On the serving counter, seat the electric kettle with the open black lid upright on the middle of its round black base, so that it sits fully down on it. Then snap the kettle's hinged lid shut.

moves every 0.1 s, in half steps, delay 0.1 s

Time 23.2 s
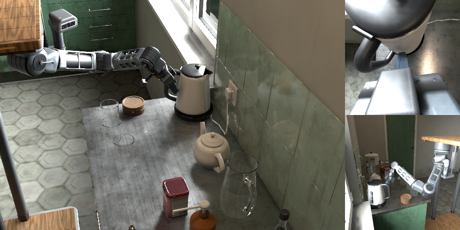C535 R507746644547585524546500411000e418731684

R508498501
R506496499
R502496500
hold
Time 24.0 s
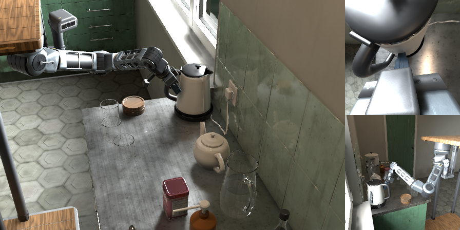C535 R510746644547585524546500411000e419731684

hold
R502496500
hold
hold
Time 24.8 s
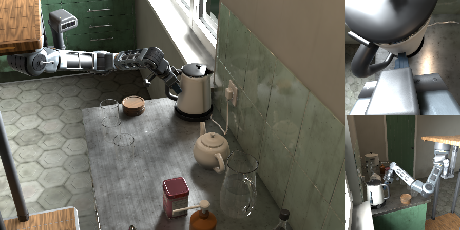C535 R510746645547585524546500411000e419731684

R477476481e503478510
R473464475500500500540e507452521
R473450475500500500540e511428527
R474440473500500500540e515414526
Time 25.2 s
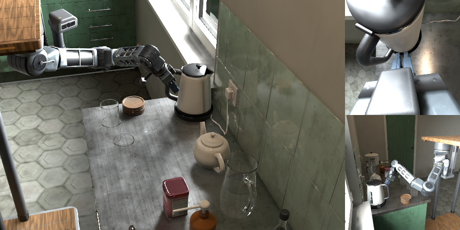C535 R506741641547585524546500411014e420726686

R479436474500500500540e517404522
R481432474500500500540e516394518
R481434476500500500540e512408513
R483442478500500500540e512436502
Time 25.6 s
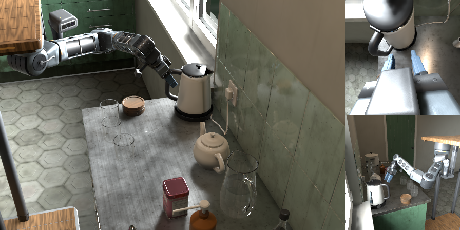C535 R501728636548584525546500411050e423706691

R488456483498500500539
R490470487
R495482493
hold
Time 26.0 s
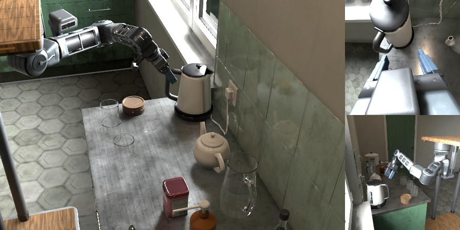C535 R499720633547585524546499411086e425697691

hold
hold
hold
hold
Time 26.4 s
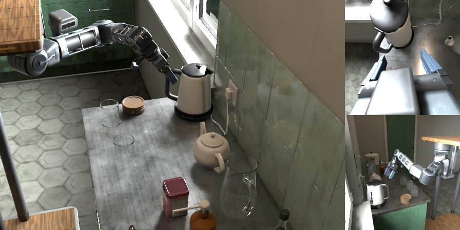C535 R499720633547585524546499411094e425697691

hold
hold
hold
hold
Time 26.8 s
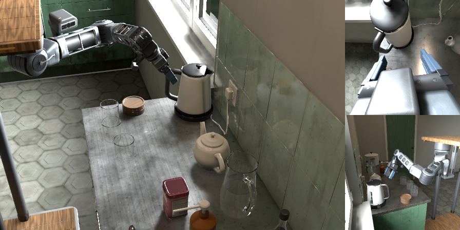C535 R499720633547585524546499411094e425697691

done
